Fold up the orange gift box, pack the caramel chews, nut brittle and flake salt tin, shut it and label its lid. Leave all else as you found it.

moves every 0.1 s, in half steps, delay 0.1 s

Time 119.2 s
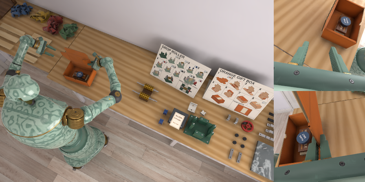C567 R397848462419553527531500595006e459818378 L328841491576564494491500400050e266825428

L564496559499494482500
L573498519499500487500
L572500481500506491503
L559502456501510494500
L541500442501512494500
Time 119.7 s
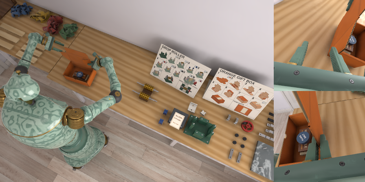C567 R397848463419553527531500595006e459818378 L345841494583554490489500401053e278825431

L521498433500516496500
L515498426501520498500
L532498427500522500500
L550494437498522499500
L562492458498516499500
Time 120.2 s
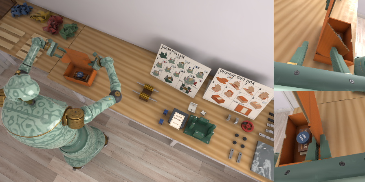C567 R397848462419553526530500595006e459818378 L352840476581553476471501404052e276831427

L565490476
L555492489
L538494497
L520496500500500500500
hold
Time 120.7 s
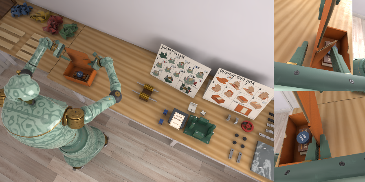C567 R397848463420553527532500595006e459818378 L364839474580553473468500405053e284830429

hold
L500500500500500500460
L500500500500500500460
L500500500500500500460
L500500500500500500477
hold
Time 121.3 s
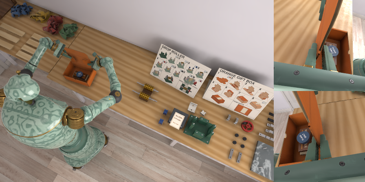C567 R397848462419553526531500595006e459818378 L364839474580553473468500405013e284830429

hold
hold
hold
R499500502500502500524 L500500500500496500500
hold
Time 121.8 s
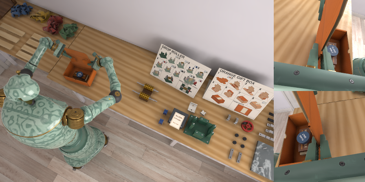C567 R397848462419553526531500595009e459818378 L364839474580553472467500406008e285830429

hold
R500500500
R516490494
R541472485
R565454482501502498503
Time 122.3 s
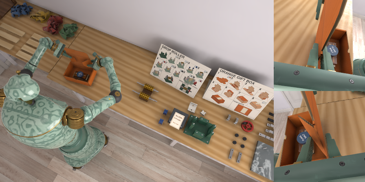C567 R399847462420553526531500595030e461817376 L364839474581553473468500405007e284830429

R576442485500500496500
R567432506499500488515e520442509 L500500496502500501500
R546426540496500479500 L499500493505500498500
R505428553496500474511 L498500490511500496500
R457442544495500476500 L495500487516500494500e491526481
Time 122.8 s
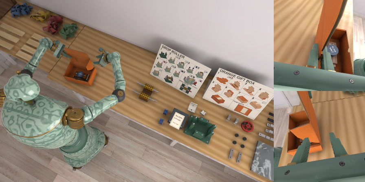C567 R415830465426562526532498595057e463802381 L364839473581553475468503405007e283832427

R421456526496502479507 L492502483521500492500e488532473
R401468511497502481500 L491502481526500492500e485534469
R392474503498500484506 L492504479526500492500
R392480498499500488500 L492506479526500492500
R392486492499500493500 L494506480524500491500
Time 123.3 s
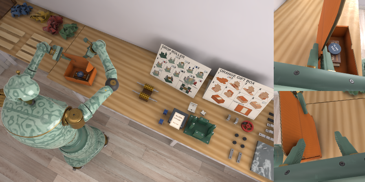C567 R391820470438575524531495595070e452793393 L363839468585552487470526408007e279841419

R392494483 L493506482521502492500
R409504464503500497500 L493508482521502492500
R441520439510500498500e522506485 L495508482521500492500
R468534425514500498500 L495510481523500493500
R476546426515500496500 L495512481526500492500
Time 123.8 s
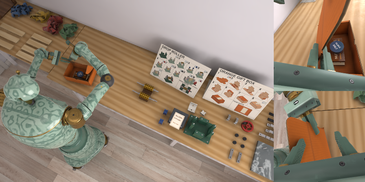C567 R369822461442576528532490594070e452793393 L361842463588547497472548417007e277849409

R477556438516498494500 L494512484526498490500
R482566451518498493500 L493510486525496489500e510532448
R487568464518498493500 L496508489522496490500e514528449
R494568478518498493500 L499508488520498489500
R500564496518498493500 L498506490516498489500
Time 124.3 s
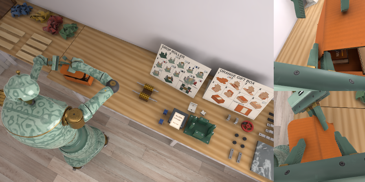C567 R365837448446573542531471591070e456803387 L359846458591540508476570433007e278857395

R506556511516500494500 L499504493510500491500
R510546522511500494500 L499504493510500493500
R512534527511500494500 L500506491511500494500
R512528523 L499508488514502493500
R509532515502502496500 L498512484517504490500
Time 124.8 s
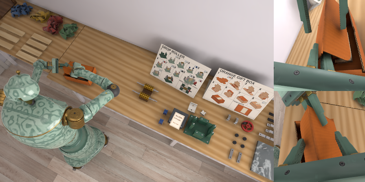C567 R365848450448569549528460587071e456811385 L358848457593533515481580443007e280860388

R507536510496502498500 L500516480523504488500
R501540498493502501500 L501518478525504487500e520514450
R497534488485502504503 L500514480519506491500e517510462
R494518480477502507500 L501506487509506495500e506504485
R493504482480502506500
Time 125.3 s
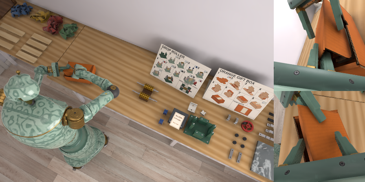C567 R365856448446573541529471591075e455812385 L357853454595522520487591461007e284863377

R496500489
hold
R502506496497500501500
hold
R501506498
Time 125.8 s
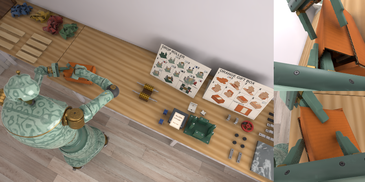C567 R364856446444574537531477592075e455812385 L357853454596522519487592462007e284863377

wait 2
L502500501498500499515
hold
R501504498
hold
L488494497
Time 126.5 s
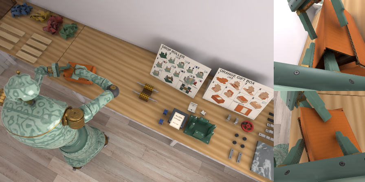C567 R364856446444574537531477592075e455812385 L358853454596522519487591461022e284863378

L468490493
L444486488
L428482486
R502508496496500500503 L426482485
R499514493490500502500 L436486487e455492483
